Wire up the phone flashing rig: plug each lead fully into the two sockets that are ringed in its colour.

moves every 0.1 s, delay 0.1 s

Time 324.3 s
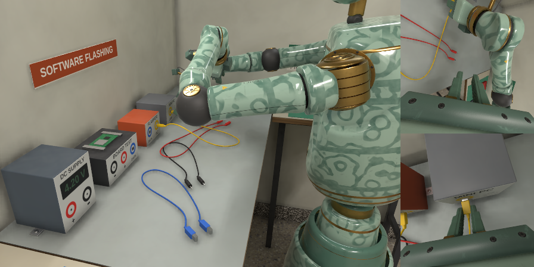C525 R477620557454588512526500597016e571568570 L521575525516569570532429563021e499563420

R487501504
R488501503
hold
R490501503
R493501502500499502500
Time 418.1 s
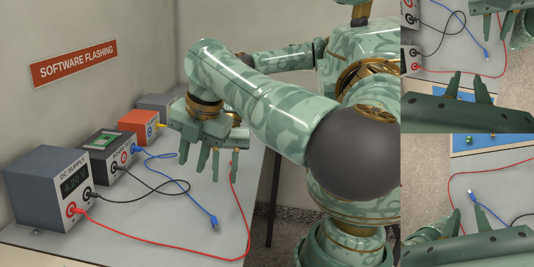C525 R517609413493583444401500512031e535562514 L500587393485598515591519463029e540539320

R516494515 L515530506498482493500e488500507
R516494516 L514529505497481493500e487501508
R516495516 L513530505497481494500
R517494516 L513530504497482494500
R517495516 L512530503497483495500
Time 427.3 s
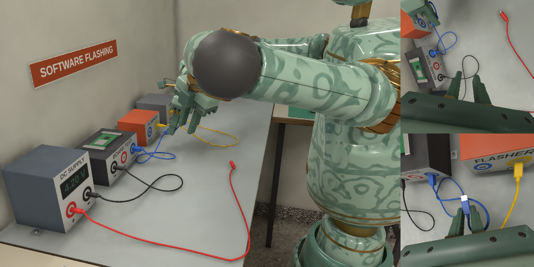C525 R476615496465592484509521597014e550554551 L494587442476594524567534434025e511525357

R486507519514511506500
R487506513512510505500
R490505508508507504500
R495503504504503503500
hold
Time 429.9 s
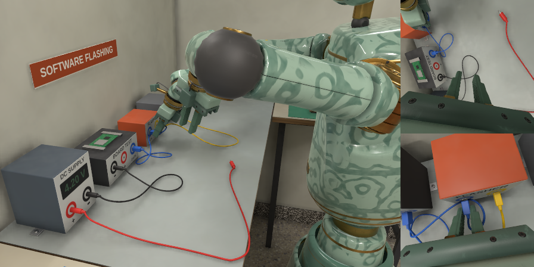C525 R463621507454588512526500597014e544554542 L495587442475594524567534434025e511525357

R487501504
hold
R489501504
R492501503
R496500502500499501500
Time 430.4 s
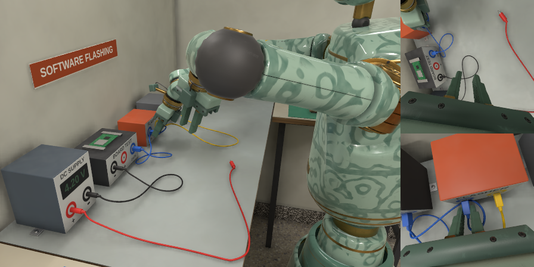C525 R463621507455589512526500597014e543554541 L495587442475594524567534434025e511525357

R498500501
R500500500
hold
R500499500
R500499500500500500500
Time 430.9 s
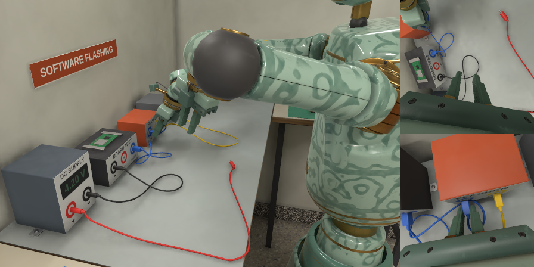C525 R463621507455589512525500597014e543554542 L494587442476594524567534434025e511525357

hold
hold
hold
hold
R500500500
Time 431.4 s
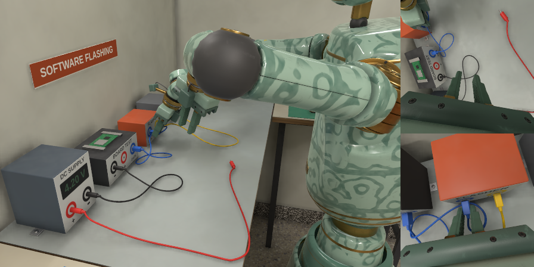C525 R463621507455589512525500597014e543554542 L494587442476594524567534434025e511525357

R497501501501500502500
R494501502501500503500
R490502503
R487502504501500502500
R486502504
R486502505500500503500
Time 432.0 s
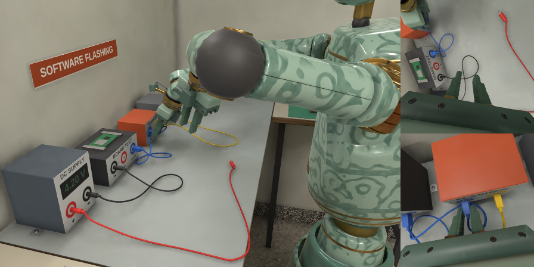C525 R462621507455588513526499597014e543555541 L495587442475594524567534434025e511525357

hold
R487502504
R493501503501500502500
R499501501500499500500
R501500500
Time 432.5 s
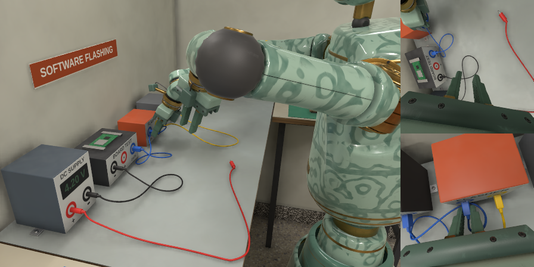C525 R462621507455588512526500597014e543555541 L495587442475594524567534434025e511525357

R503500499500500500500
hold
hold
R499500500 L506502502502497499503
R496500501 L511505505504494497500
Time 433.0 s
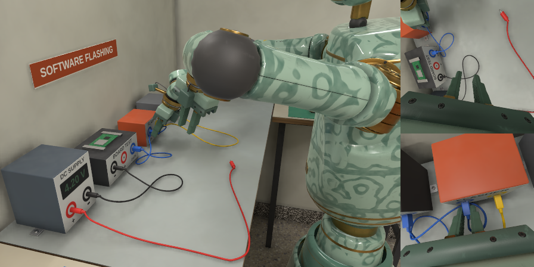C525 R462621507455588512526500597014e543554542 L494587442476594524567534434025e511525357

R495500501 L517509508505490495500
R496501501500500501500 L521513510506487494500
R498500501 L523514512507486493500
R501500500500500501514 L523514511508486493500
L523514511508486492500
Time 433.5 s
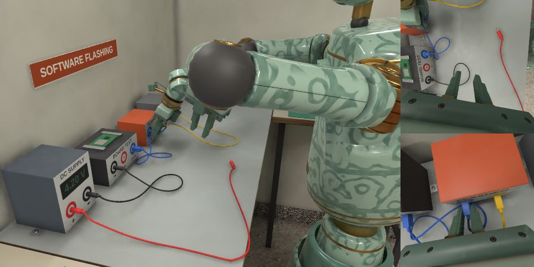C525 R462621507455589512526500597014e543554541 L504592447479594528581533452028e509530359

R501499500 L524514512507487492500
R504495499 L524515512507487492500
R507488499 L523515511507486492500
R511479497 L523516511506486492500
R514472498 L522516511506486492500
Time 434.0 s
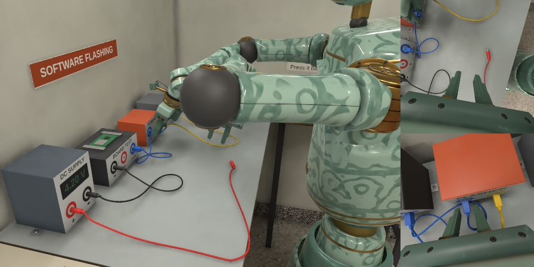C525 R463619507455588512526500597028e544553543 L516600453484592536595524479028e506539363

R516470505 L521517511506486491500
R516470514 L520518511506487491500e497521510
R514475524 L519520511506487491500
R511482529 L516521510505487491500
R506490520 L511518508504489493500
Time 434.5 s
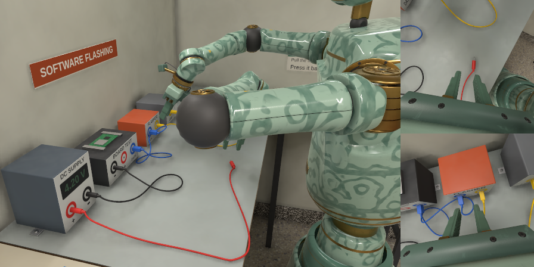C525 R471604512454588512526500597028e550544552 L527609459489590542599509506028e504551369

R502496507 L505514505503492495500
L502508501
L501502500501499499500
hold
hold
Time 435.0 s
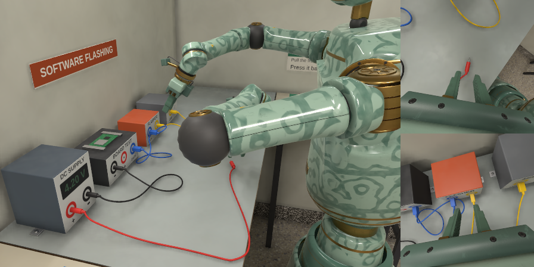C525 R472602517455588512526500597028e553543555 L530616461492589545598500518028e505559371

hold
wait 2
L499499499
hold
R501499500
hold
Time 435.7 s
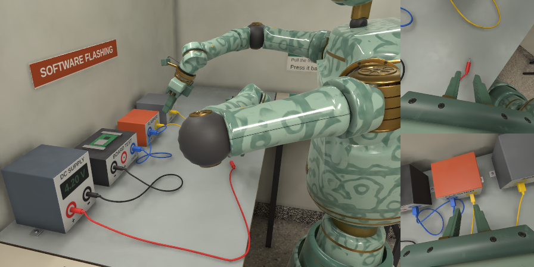C525 R472602517455588512526500597028e553543555 L530615461492589545598500518028e505559370

hold
L501505503500501500500
L500511506
L499517508500501500500
L500520509499501500500
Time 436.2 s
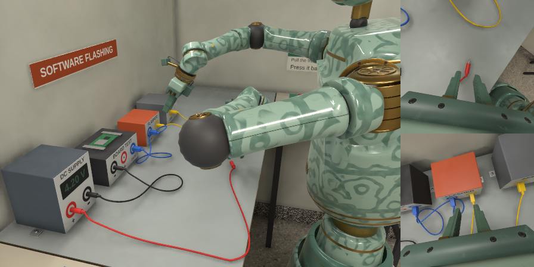C525 R472602517455588512526500597028e553542555 L530619463492589545598500517028e505561372

L500519509
L499516508
L499511506
L500507503
L500504502
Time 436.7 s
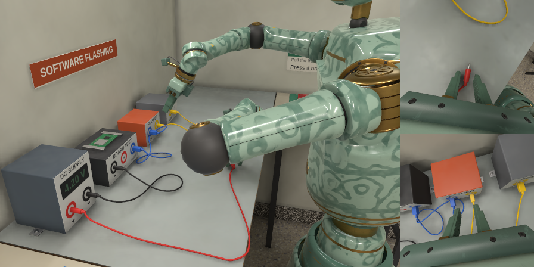C525 R472602517455588512526500597028e553542555 L529627467493589544599500517028e505567376

hold
hold
L501499500500501500472
hold
hold
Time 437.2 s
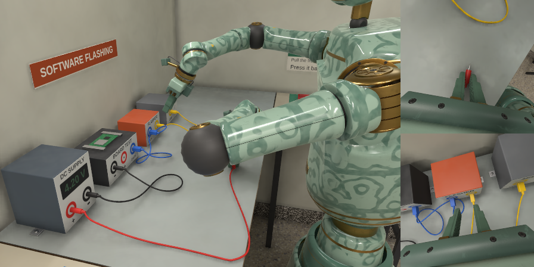C525 R472602517455588512526500597028e553542555 L529628468493589544599500516011e505567377

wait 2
L500496500
L500491500
L501484500
L500479500500499500500
L497479499500496500500
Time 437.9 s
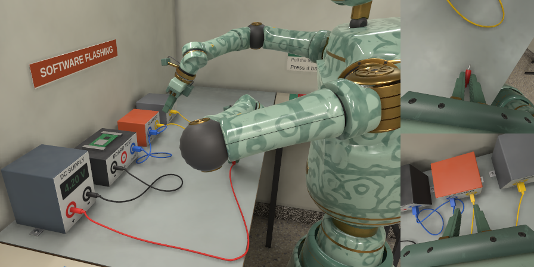C525 R472602517455588512526500597028e553543555 L529623468493589544599500516011e505565377

L491480498499492500500e496484501
L479480496498487499500
L467480495497483499500
L459484493498481499500
L456489492498480499500
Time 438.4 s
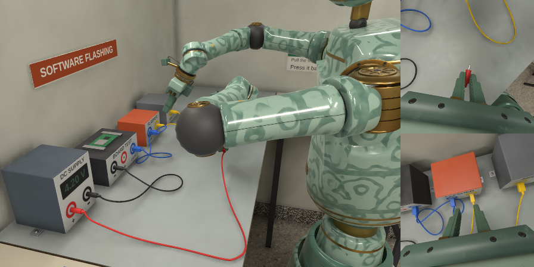C525 R472602517455588512526500597028e553543555 L518613466485591539593499537011e503557376

L455493492499480500500
L455495493499480501500
L455497493499481501500
L455499493499481501500
L456501493500480501500
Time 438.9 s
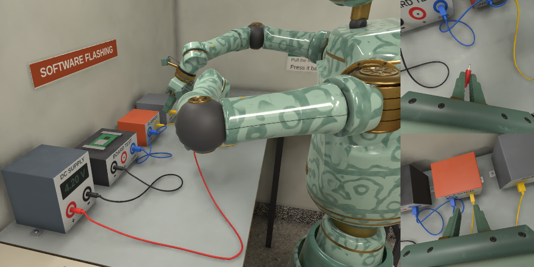C525 R472602517455588512526500597028e553543555 L494610462474592529574500567011e503554374

L456503494501481502500
L456505494501481503500
L456506495501481503500
L457509496502481503500
L459512497502482504500
